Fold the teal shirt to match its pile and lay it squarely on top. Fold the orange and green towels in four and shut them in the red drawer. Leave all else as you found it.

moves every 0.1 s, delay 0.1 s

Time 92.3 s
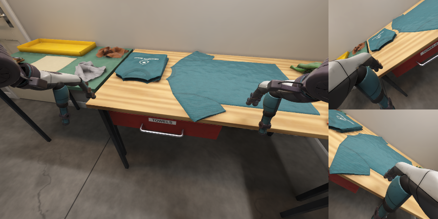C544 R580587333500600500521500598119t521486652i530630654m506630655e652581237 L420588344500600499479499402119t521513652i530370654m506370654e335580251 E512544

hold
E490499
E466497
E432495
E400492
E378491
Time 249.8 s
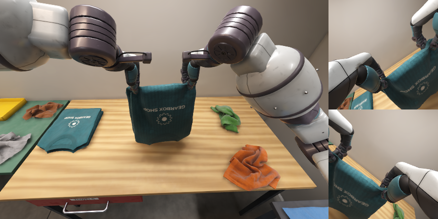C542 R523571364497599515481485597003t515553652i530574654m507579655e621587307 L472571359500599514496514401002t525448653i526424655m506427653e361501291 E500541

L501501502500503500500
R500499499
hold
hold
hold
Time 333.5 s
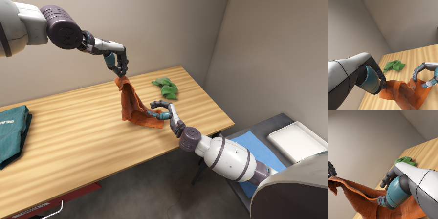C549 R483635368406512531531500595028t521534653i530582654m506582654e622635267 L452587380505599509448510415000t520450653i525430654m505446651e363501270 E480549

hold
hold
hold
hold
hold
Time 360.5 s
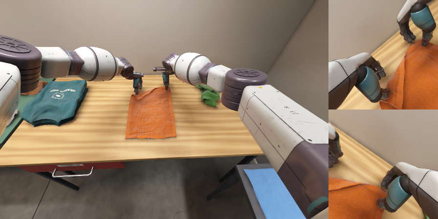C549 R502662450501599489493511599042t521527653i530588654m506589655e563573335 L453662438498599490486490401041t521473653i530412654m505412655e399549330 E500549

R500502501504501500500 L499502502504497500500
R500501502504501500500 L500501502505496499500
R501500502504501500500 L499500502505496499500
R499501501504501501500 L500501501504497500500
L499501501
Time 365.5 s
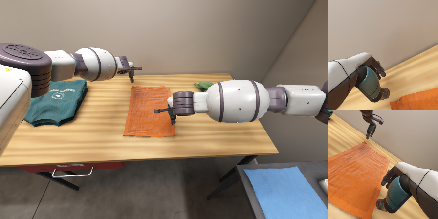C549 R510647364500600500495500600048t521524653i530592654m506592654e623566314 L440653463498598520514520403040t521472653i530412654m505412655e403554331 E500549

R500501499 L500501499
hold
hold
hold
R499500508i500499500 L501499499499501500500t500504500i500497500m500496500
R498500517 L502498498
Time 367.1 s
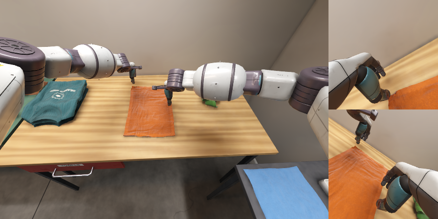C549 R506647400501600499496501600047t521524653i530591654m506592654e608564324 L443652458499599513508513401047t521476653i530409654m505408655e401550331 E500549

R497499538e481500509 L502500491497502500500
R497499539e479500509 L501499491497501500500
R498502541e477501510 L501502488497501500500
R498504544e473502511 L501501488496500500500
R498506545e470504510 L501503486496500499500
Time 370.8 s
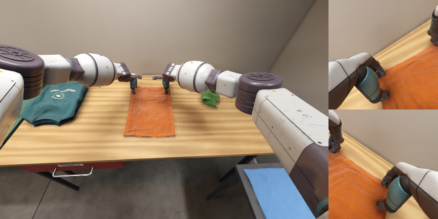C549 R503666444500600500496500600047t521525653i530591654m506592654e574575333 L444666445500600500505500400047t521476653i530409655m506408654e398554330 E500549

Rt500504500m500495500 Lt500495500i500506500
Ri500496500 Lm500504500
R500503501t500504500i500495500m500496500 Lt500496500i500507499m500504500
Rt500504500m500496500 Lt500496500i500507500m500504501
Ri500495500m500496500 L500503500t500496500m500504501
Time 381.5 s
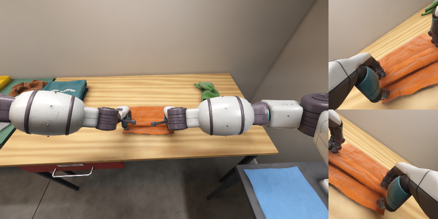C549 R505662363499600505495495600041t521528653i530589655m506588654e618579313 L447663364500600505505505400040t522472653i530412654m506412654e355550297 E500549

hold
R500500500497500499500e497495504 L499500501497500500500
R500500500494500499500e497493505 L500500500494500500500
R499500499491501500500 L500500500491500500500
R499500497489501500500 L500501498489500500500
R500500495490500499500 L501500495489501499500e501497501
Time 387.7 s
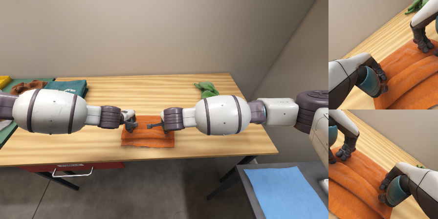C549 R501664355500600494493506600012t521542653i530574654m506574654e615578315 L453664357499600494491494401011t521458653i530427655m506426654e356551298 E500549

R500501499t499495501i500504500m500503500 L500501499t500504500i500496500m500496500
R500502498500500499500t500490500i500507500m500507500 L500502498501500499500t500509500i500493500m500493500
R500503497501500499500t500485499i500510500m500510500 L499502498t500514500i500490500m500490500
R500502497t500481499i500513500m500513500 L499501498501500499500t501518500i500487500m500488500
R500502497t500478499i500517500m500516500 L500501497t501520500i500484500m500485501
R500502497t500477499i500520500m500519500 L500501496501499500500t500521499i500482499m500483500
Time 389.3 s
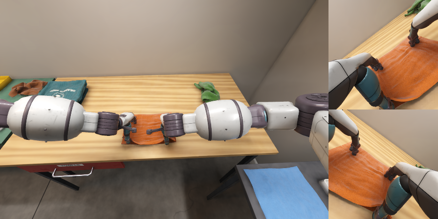C549 R501665351500600497493503600119t521494654i530636651m506635652e615580314 L453665353500600498492498400115t522507653i530376654m506366652e354553295 E500549

R501501497i500492504m500503501 L499500497i500494498m500495501
R501500497i500491503m500499501 L500501497i500495498m500503502
R500500497i500494502m500496502 L500501497i500499500m500510503
R500501497m500494502 L500500497i500502501m500511502
R500501496i500497501m500493502 L499500496m500510501
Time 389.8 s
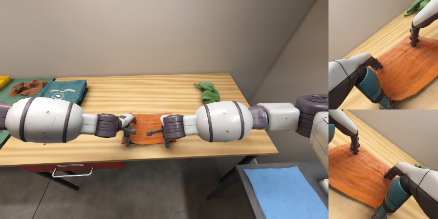C549 R502665349500600497493503600119t521488652i530629654m506637653e616581314 L453665351500600498492498400119t522512652i530369653m506366654e353554294 E500549

R500500496m500493501 L499500496i500502501m500507501
R500501496500500500500i501498501m500493501e499498501 L500501496500500500500m500505501
R500501497m500494501 L500501497m500504501
R500501497m500495501 L500501497
R501501497i500499500 L500501497m500502500
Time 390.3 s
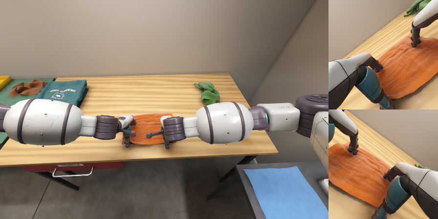C549 R502665347500600498493502600119t521488652i530627654m506629655e616581314 L452665350500600498492498400119t522512652i530372654m506374655e352554293 E500549

R501501496m500496500 L500500496500500500500m500501500e500498500
R501501496 L499500496e499498500
R500501497i500503499 L499501497m500499500e499499499
R500501497i500505498m500499500 L500501497
R500500497500500500500i500506498 L500499497
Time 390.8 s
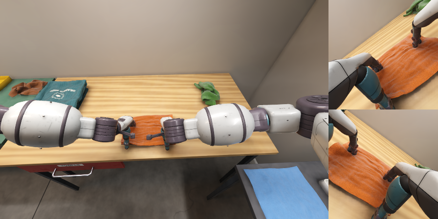C549 R502665346500600498493502600117t522488652i530624655m506627655e616582313 L452665348500600499492499400119t522512652i530372654m506373655e352554293 E500549

R501502496i500506498 L500502496
R501500497i500506498m499500500 L500501497500500500500
R500500497i500505498 L500500497
R500501497i500505498 L500500496
R500501497 L499500496m500500501
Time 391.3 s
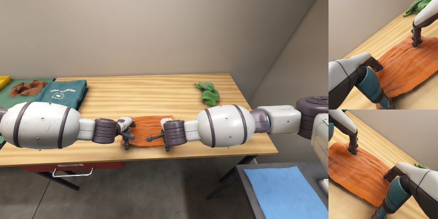C549 R502665344500600499493501600119t522488652i530627654m505628654e617582313 L452665346500600499492499400119t522512652i530372654m506372654e351555292 E500549

R501500497m501500500 L499501497m500499500
R501500496 L500501497500500500500
R500501496 L500500497m500501500
R500501497m500500501 L499500497
R500500498 L499500498
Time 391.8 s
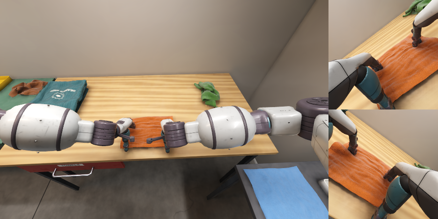C549 R502665342500600499493501600119t522488652i530627654m506628654e617583312 L452665344500600499492499400119t522512652i530372654m506371655e351555291 E500549

Ri501505498 Lm500501500
R500501499500500500500
Rm500498500
Lm500501500
R500496500i500505498 L500496500
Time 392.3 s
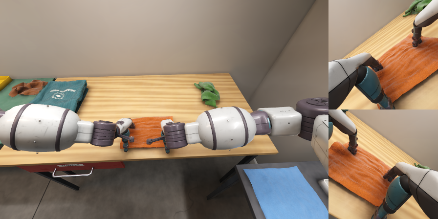C549 R502665342500600499493501600119t522488652i530628654m506629655e617583312 L452665344500600499491499400119t522512652i530372654m506371655e350555291 E500549

R500490500 L500489499
R501480500i500503499e502488505 L500480499e496488497
R502470500i500501500e504482505 L498472499e494483494
R506466500m500501500e508480502 L496469499e492483490
R510468500e512480498 L493472498501500500500m500499500e490485487
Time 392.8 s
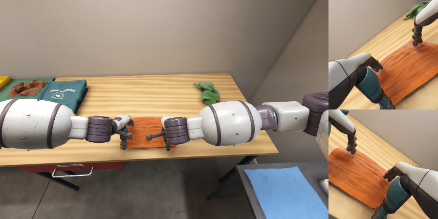C549 R503655341500600499493501600119t522488652i530629654m506628655e619578313 L451655343500600499492499400119t522512652i530372654m506372655e348551288 E500549

R514475499500499500500i500499500 L491480495502500500500
R517480500502497500500 L490485495504499500500
R521485500502495500500 L491489495506498500500
R524488501502494500500 L490492494508498500500
R527488502502494500500e530483477 L489493493508498499500
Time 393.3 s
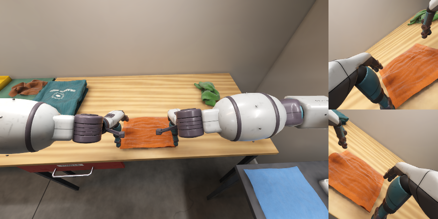C549 R512643341500600502487498599119t522488652i530627654m506628655e628570308 L447646341500600507493507400119t522512652i530372654m506371655e343547280 E500549

R530490501502495501500e532482472 L487494492507498499500
R534491501503495501500e535483467 L487495492507498500500
R537493502503495501500e535485462 L486496491508498500500
R541495502502495500500e535486458 L486498490507498500500
R544494504502495500500e534484454 L485497490507498500500
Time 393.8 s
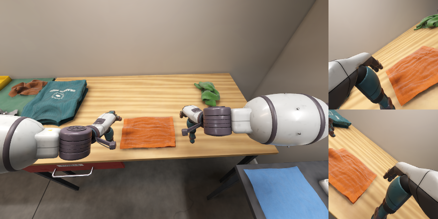C549 R529638343499600507477493597119t522488652i530628654m506628655e646561292 L439643338501598521497521402119t522512652i530372654m506371655e337549268 E500549

R541497502502496501500e530486455 L486500490507498500500
R533498502502497501500 L488500492506499500500
R521499502501498500500 L492500496503499500500
R509501502500499500500
hold
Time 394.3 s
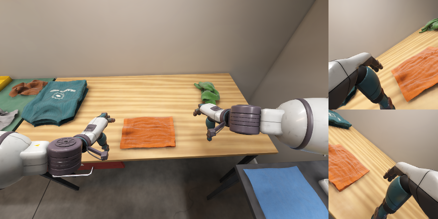C549 R546637344498600509471490595119t522488652i530628654m506628655e659555273 L434642335500595530499530405119t522512652i530372654m506371655e333551258 E500549

R500501501
hold
B499501500
B495505500
B490510500
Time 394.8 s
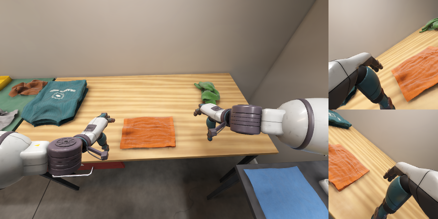C549 R546637344497600509471490595119t522488652i530628654m506628655e659555272 L434642334500596530499530404119t522512652i530372654m506371655e333551257 E500549

B486516500
B481522500
B477526500
B473530501
B471533501
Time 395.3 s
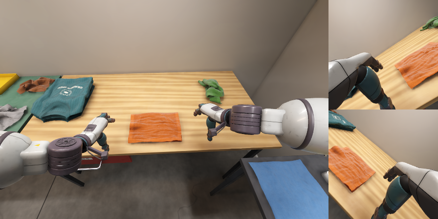C549 R546637344497600509471491595119t522488652i530628654m506628655e661555273 L434642334500596529499529404119t522512652i530372654m506371655e334551259 E500549

B469535500
L499500499 B467536500
B466537501
B467536501
B468535500
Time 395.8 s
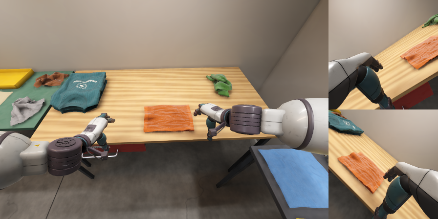C549 R546637344497600509471490595119t522488652i530628654m506628655e662555273 L434642334500596530499530404119t522512652i530372654m506371655e335551259 E500549

B470533500
B473531500
B476527500
B479523500
B483518501
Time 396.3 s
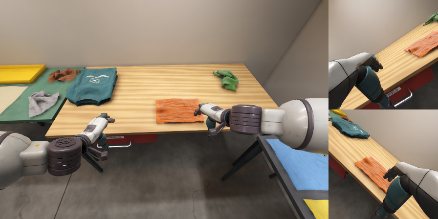C549 R546637344498600509471490595119t522488652i530628654m506628655e661555273 L434642334500596530500530404119t522512652i530372654m506371655e334551259 E500549

B488513501
B494508500
hold
hold
hold
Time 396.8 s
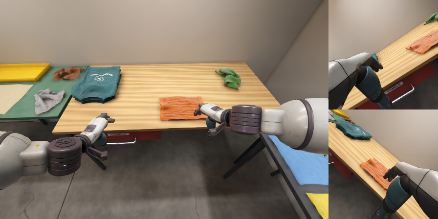C549 R546637344498600509471490595119t522488652i530628654m506628655e660555272 L434642334500595530500530405119t522512652i530372654m506371655e333551257 E500549

hold
hold
hold
hold
hold
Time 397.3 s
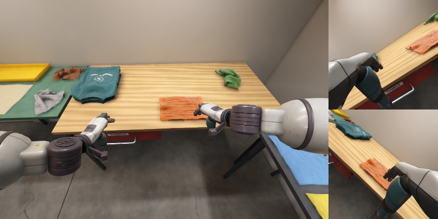C549 R546637344497600509471490595119t522488652i530628654m506628655e660555272 L434642334500596530500530404119t522512652i530372654m506371655e333551258 E500549

hold
hold
L498508497503499500500t500495501i500503501m500502500
L495518495507499500500t500491501i500506501m500506500e500517495
L493529493510498500500t500489501i500509501m500509500
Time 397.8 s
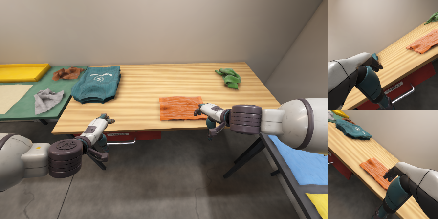C549 R546637344497600509471490595119t522488652i530628654m506628655e659555272 L433644334500595532500532405116t522509653i530373655m506372655e333552257 E500549

L492536493513498500500t500489500i500510500m500511500
L492538494515498500500t499490500i500509499m500511500
L493539495515498501500t499490499i500509499m500511500
L494537497515498501500t500490500i500509500m500511500e513531517
L494536499515499500500t500489500i500510500m500511500
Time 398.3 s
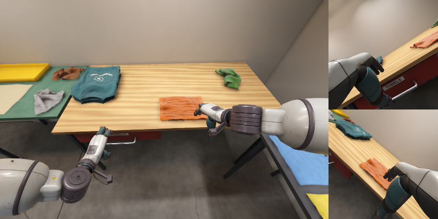C549 R546637344497600509471490595119t522488652i530628654m506628655e660555271 L429663331498584554503554416083t521493653i530389655m506389655e336566259 E500549

L494535502515499501500t500489500i500510500m500511500e514535508
L494536503514500501500t500491500i500511500m500511500e516538506
L495534506514500501500t500491500i500511500m500511500
L496533508514500501500t500492500i500511500m500505500
L497525509512500501500t500498500i500505500m500505500
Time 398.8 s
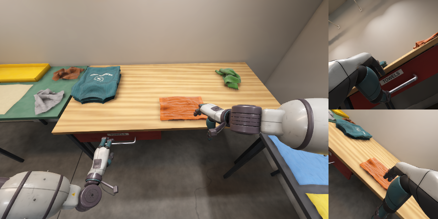C549 R546637344497600509471490595119t522488652i530628654m506628655e660555272 L426681334497566575503575434052t521478653i530406655m506406655e344585265 E500549

L498518506508500500500t500498500i500504500m500504500
L499509504504499500500m500501500
Lt501490498i500508498m500503499
Lt500498500i501500500m500501500
Lt500495499i500503499m500503499
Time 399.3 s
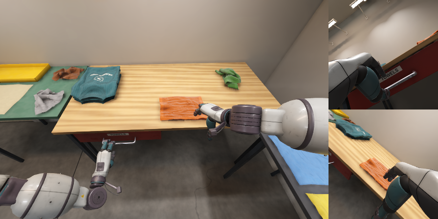C549 R546637344497600509471490595119t522488652i530628654m506628655e660555272 L425687337497558581503582442039t522471653i530414654m506410654e350594268 E500549

L500501500t500502501i500499501m500501501
L500502502i500499500m500499500
L500503504t500496500i500502500m500501500
L499503504t500499500i500501500
L499504504t500496499
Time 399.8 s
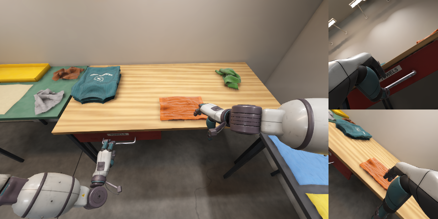C549 R546637344497600509471490595119t522488652i530628654m506628655e660555272 L425688338496558581503581442037t522470653i530414654m506411654e350595268 E500549

L499504505t500491498i500505499m500504499e503500505
L500503505t500501500i500499500m500501500
L500503505
L500504504
L500503505
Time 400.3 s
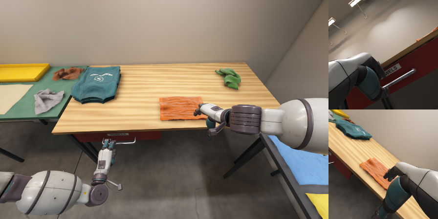C549 R546637344497600509471490595119t522488652i530628654m506628655e660555272 L425690340496558581503581442034t522469653i530414654m506414654e352595270 E500549

L500503505
L500503505
L500503504
L500503504
L499504505
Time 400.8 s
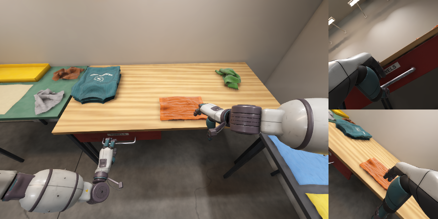C549 R546637344497600509471490595119t522488652i530628654m506628655e660555272 L425692343496558581503581442036t522470653i530414654m506413654e353596271 E500549

L499504505
L500503505
L500503504
L500503504
L500504504
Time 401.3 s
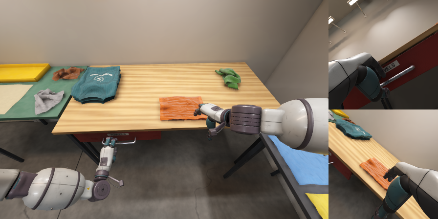C549 R546637344497600509471490595119t522488652i530628654m506628655e660555272 L425693345496558581503581442036t522470653i530414654m506413654e354597272 E500549

L500503505
L500503505
L500503505
L500504504e503500505
L499504504
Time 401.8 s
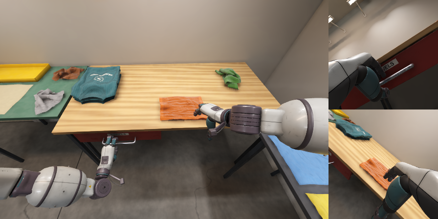C549 R546637344497600509471490595119t522488652i530628654m506628655e660555272 L425695348496558581503581442036t522470653i530414654m506413654e355599273 E500549

L499502504
L500501502
hold
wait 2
Lt500497500i500503500m500503500
Lt500496500i500504500m500504500
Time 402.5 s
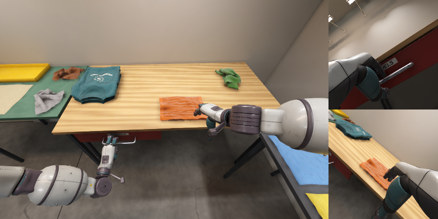C549 R546637344497600509471490595119t522488652i530628654m506628655e660555272 L425696349496558581503581442036t522470653i530414654m506413654e356599274 E500549

hold
Lt500497500i500504500m500504500
Lt500497500i500504500m500504500
Lt500497500i500504500m500504500
Lt500497500i500504500m500504500
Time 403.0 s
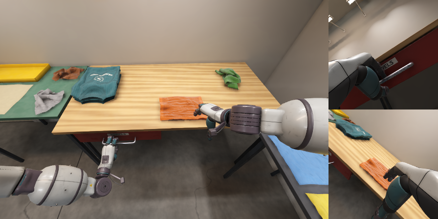C549 R546637344497600509471490595119t522488652i530628654m506628655e660555272 L425696349496558581503581442024t522465653i530420654m506420654e356599274 E500549

Lt500497500i500504500m500504500
Lt499497500i500504500m500504500
Lt499497500i500504500m500504500
Lt500496500i500504500m500504500
Lt500496500i500504500m500504500
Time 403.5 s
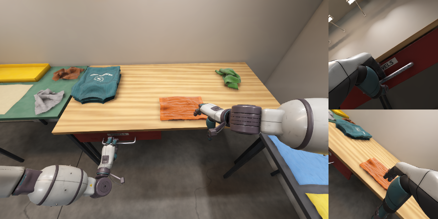C549 R546637344497600509471490595119t522488652i530628654m506628655e660555272 L425696349496558581503581442014t521461653i530426654m506426654e356599274 E500549

Lt500496500i500504500m500504500
Lt500496500i500504500m500504500
Lt500496500i500505500m500501500
Lt500496500i500499500m500499500
Lt500496500i500499500
